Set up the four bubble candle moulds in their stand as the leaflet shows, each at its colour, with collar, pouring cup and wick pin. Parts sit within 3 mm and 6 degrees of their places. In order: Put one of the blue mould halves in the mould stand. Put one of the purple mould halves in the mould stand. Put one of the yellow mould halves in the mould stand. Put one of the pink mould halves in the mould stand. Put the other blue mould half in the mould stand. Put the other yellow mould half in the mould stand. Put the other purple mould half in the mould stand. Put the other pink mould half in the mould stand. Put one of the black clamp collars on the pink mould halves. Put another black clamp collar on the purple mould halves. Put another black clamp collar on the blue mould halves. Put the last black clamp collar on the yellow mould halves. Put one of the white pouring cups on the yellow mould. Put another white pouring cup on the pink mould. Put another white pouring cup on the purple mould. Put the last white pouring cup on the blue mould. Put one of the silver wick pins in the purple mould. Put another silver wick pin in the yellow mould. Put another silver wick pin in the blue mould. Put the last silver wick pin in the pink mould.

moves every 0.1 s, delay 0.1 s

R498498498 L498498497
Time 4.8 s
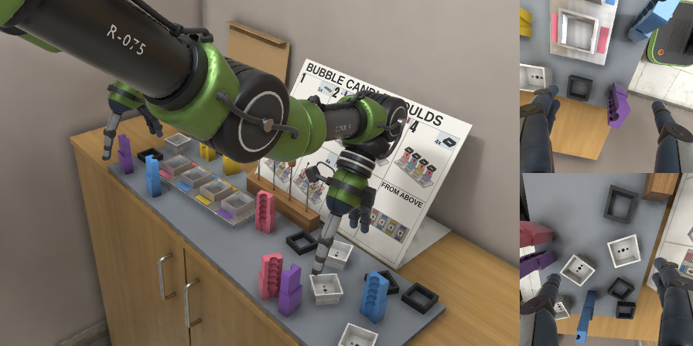C533 R539648424500600500561500579126t500425646i512574647m488574647e492563380 L430649512500600500439500421126t500575645i512426647m488426647e397555460

hold
R499498499
R500499500502500498500 L499498498502500499500
R502499502504500496500 L499498499503500498500
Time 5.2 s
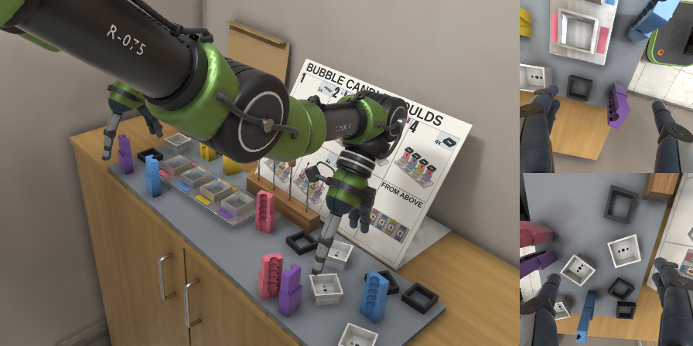C533 R539648424500600500561500579126t500425646i512574647m488574647e492563380 L430649512500600500439500421126t500575645i512426647m488426647e397555461

R503498503508500493500 L499498499505500497500
R505496505512500489500 L499498500508500495500
R505493505514499487500 L499497499511500493500
R504488504516499485500 L499496498513500491500
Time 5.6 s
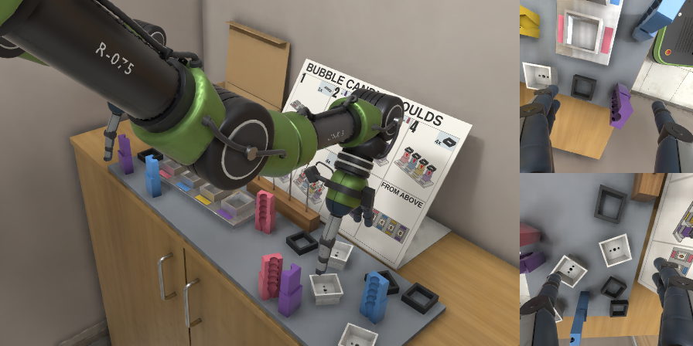C533 R541648426509599509560487579126t500425646i512574647m488574647e488569376 L430648513504600506439507421126t500575645i512426647m488426647e394563455

R503481503516498484500 L499493498515500490500
R501476501516498484500 L498490497517500489500
R500473501515498486500 L498483497518500489500
R499473499512499488500 L497477496519500489500
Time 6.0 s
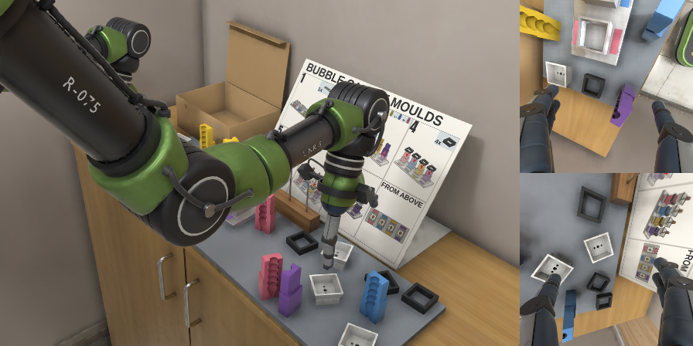C533 R543642428526593527554463576126t500425646i512574647m488574647e478580365 L430646513516596523442528424126t500575645i512426647m488426647e385577443

R499477499509499491500 L497472496517500490500
R499482499506499494500 L497472495514500491500
R497481500505499495500 L498476496511500493500
R494475500506499493500 L499483497507500495500
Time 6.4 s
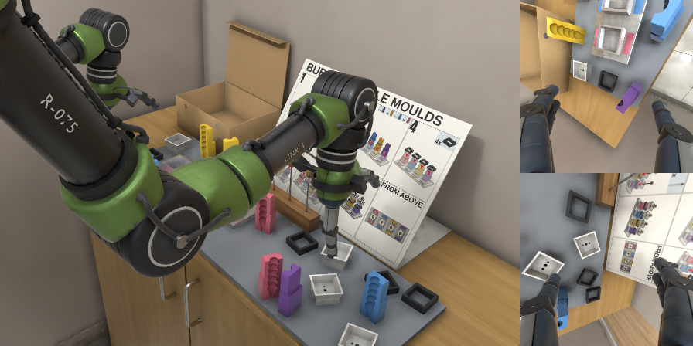C533 R543634428535586537548450572126t500425646i512574647m488574647e471585359 L430637512527587541446549431126t500575645i512426647m488426647e377585430

R486466495509499491500 L498485494506500496500
R477458488512499490500 L496484489507500495500
R465456478515499491500 L492477480510501492500
R454457468517498493500 L488468472512501489500
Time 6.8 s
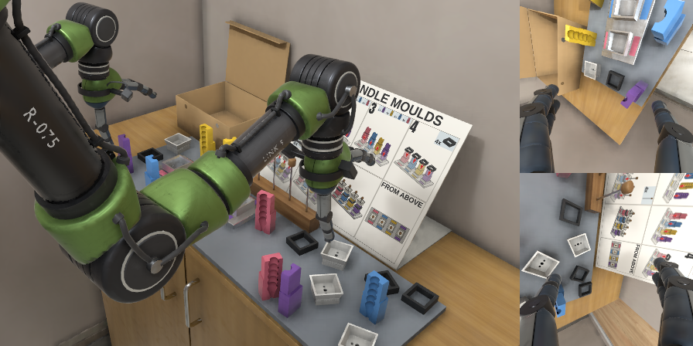C533 R538622427543578546542438566126t500425646i512574647m488574647e465589353 L430632510532582547449557435126t500575645i512426647m488426647e374588425

R445462461518498495500 L485458465514501487500
R441468457517499496500 L483451460516501486500
R443476459514500497500 L483452461515501488500
R450484465511501498500 L485458467512501490500
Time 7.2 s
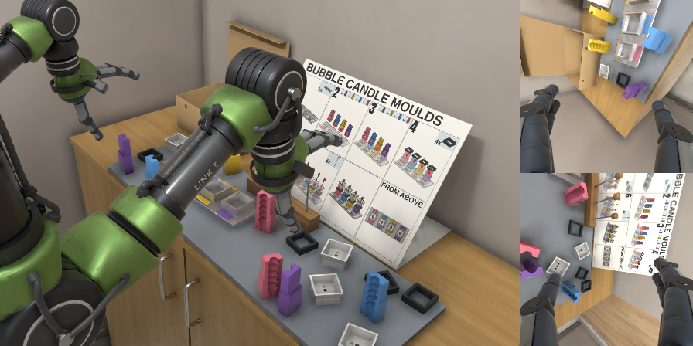C533 R520610415547564560536423553126t500425646i512574647m488574647e448594335 L425617499544568559458574447126t500575645i512426647m488426647e363593410

R463491475508501498500 L489469477508500493500
R478496485 L494481486505500495500
R489499493 L497490493
R496500497
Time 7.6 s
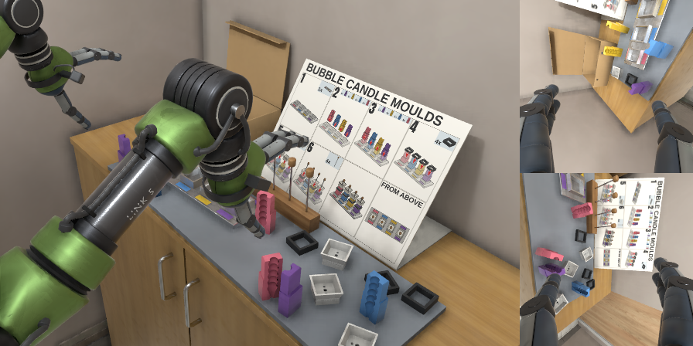C533 R508606407550558565535418546126t500425646i512574647m488574647e434594320 L421607491549558565465581454126t500575645i512426647m488426647e356595398

hold
hold
hold
hold
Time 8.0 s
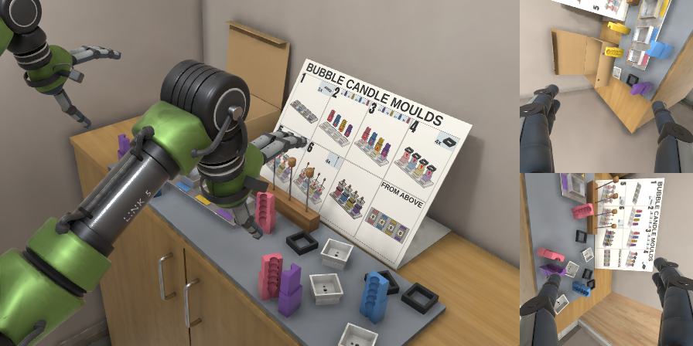C533 R508606407550558565535418546126t500425646i512574647m488574647e433594319 L421606491550557565465582454126t500575645i512426647m488426647e355595397

hold
R499499499
R499499498 L499499499
hold
hold
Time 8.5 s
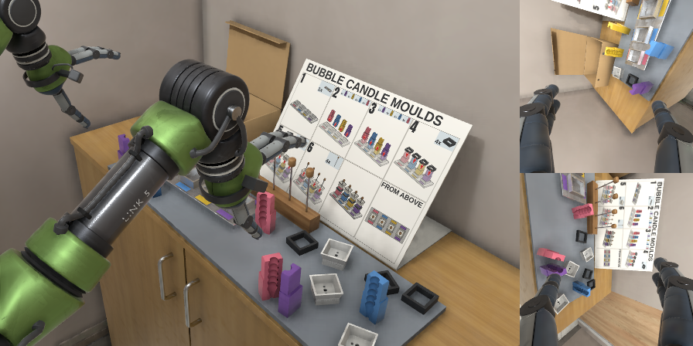C533 R507606407549558565535418546126t500425646i512574647m488574647e433594319 L421606491550557565465582454126t500575645i512426647m488426647e355595397

hold
B501501500
B507506498
B517515496
B528524493
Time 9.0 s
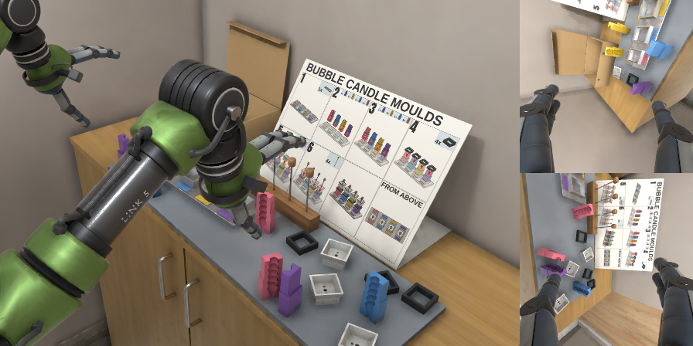C533 R507606407550557565535418546126t500425646i512574647m488574647e433594320 L421606491550557565465582455126t500575645i512426647m488426647e355595399

B537532491
B544537490
L500503505 B546539489
B544537489
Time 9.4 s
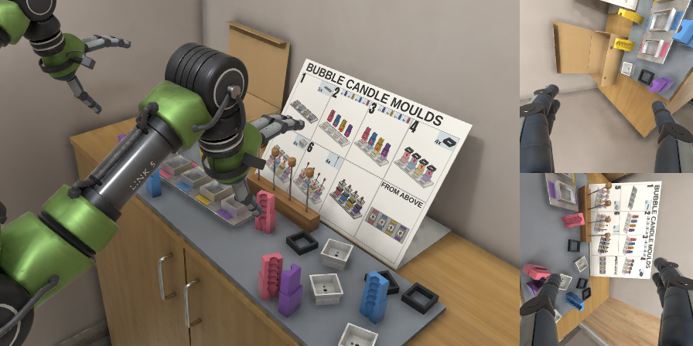C533 R508606423551557564536418545126t500425646i512574647m488574647e431594338 L423606510551557564464582455126t500575645i512426647m488426647e356595419

B539533490
B531526493
B520517495
B509507498
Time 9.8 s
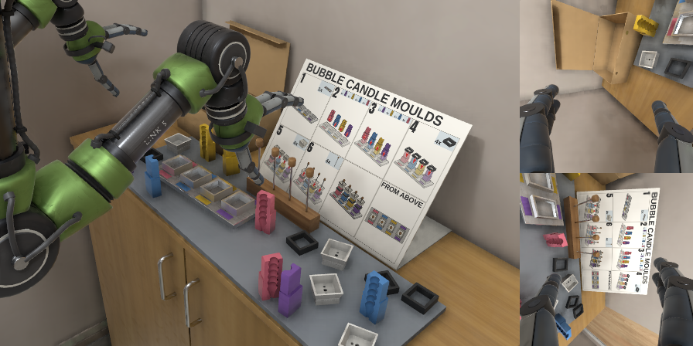C533 R509606444553558562537418544126t500425646i512574647m488574647e430593359 L427607533553558562463582456126t500575645i512426647m488426647e356595441

hold
hold
hold
hold
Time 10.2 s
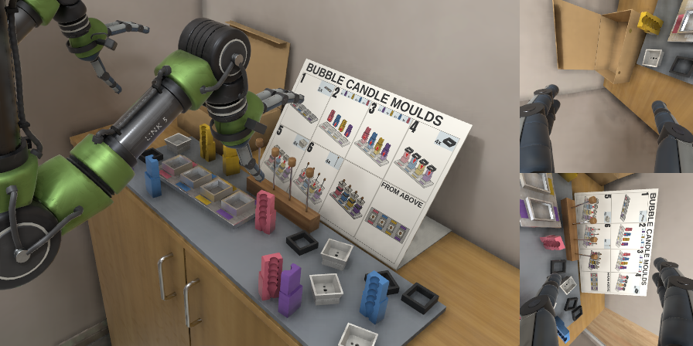C533 R509606444553557562537418544126t500425646i512574647m488574647e430593361 L428606533553557562463582456126t500575645i512426647m488426647e356595444

hold
hold
hold
hold
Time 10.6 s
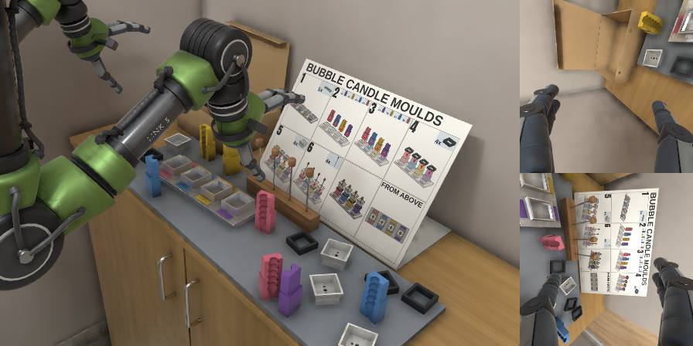C533 R509606445553558562537418544126t500425646i512574647m488574647e430594362 L428606534553558562463582456126t500575645i512426647m488426647e357595444

hold
hold
hold
hold
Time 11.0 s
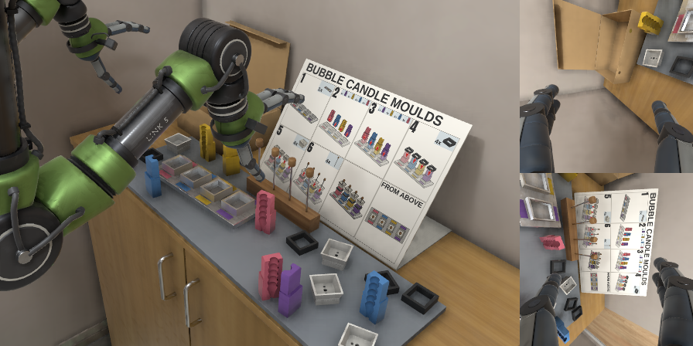C533 R509606445553558562537418544126t500425646i512574647m488574647e430594362 L428606534553557562463582456126t500575645i512426647m488426647e357595444

L500501498499502501500t500492500i500508500m500508500
L501503494499506502500t500488500i500512500m500512500
L504508485499515506500t500488500i500511500m500511500
L507515476500526510500t500489500i500511500m500511500
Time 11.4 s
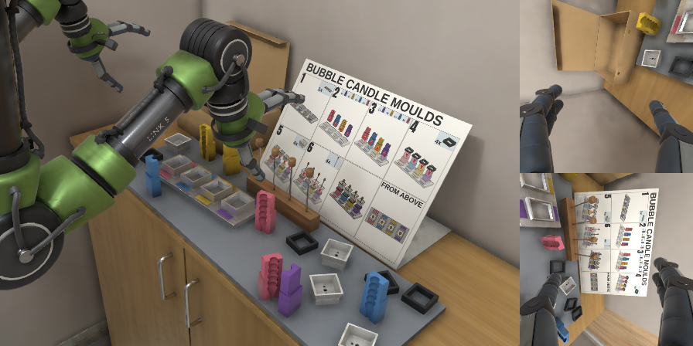C533 R509606445553558562537418544126t500425646i512574647m488574647e430594362 L428607534554558560461581457118t500569646i512433647m488433647e357595445

L512523465503538515500t500489500i500511500m500511500
L516528458507547520500t500489500i500511500m500511500
L518530455510551525500t500489500i500511500m500511500
L519530454511552529500t500489500i500511500m500511500
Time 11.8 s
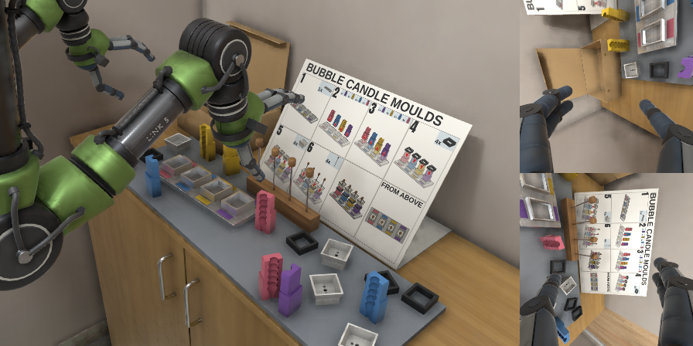C533 R509606445553558562537418544126t500425646i512574647m488574647e430594362 L432614523564566540436574479092t500555646i512446647m488446647e356595443

L519530453510551533500t500489500i500511500m500511500
L520530452509550536500t500489500i500511500m500511500
L521531451509548538500t500489500i500512500m500512500
L522532450510545537500t500498500i500502500m500502500
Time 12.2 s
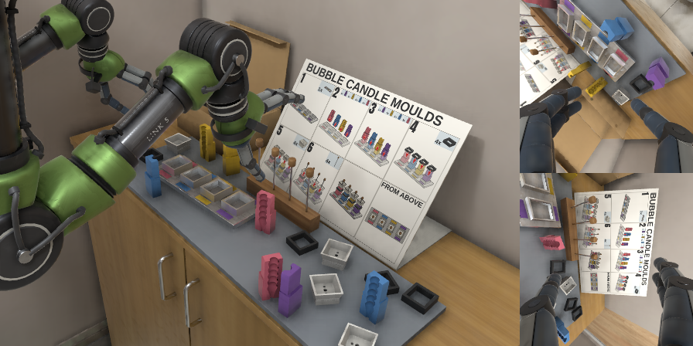C533 R509606445553558562537418544126t500425646i512574647m488574647e430594362 L438625507552585513417545533066t500542646i512459647m488459647e357595444

L520528454512540530500t500488498i500510499m500510499
L515524460513534522500t500495500i500505500m500505500
L509516472510525513500t500488498i500509499m500509499
L504510483506516507500t500500501i500501500m500501500
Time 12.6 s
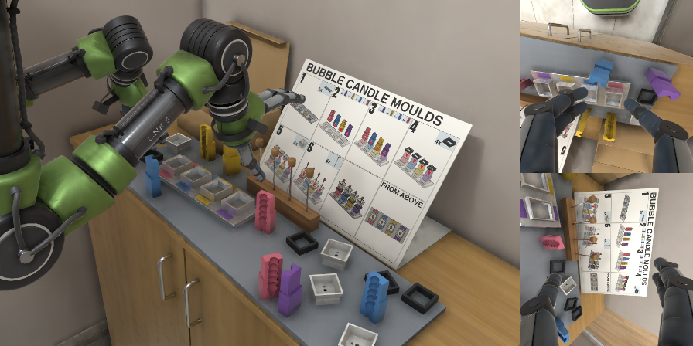C533 R510606445553558562537418544126t500425646i512574647m488574647e430594362 L444635491521597508434508575047t500532645i512468647m488468647e363594446

L501504493503507502500t500502500
hold
Lt500502500
hold
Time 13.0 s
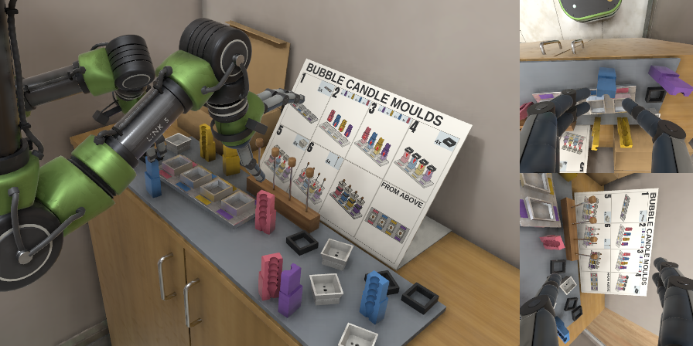C533 R509606445553558562537418544126t500425646i512574647m488574647e430594362 L445638487517598512445499583045t500532645i512469646m488469646e362594445

hold
hold
L500501499500501500500t500498500i500502500m500502500
L500504499t500492498i500506499m500506499
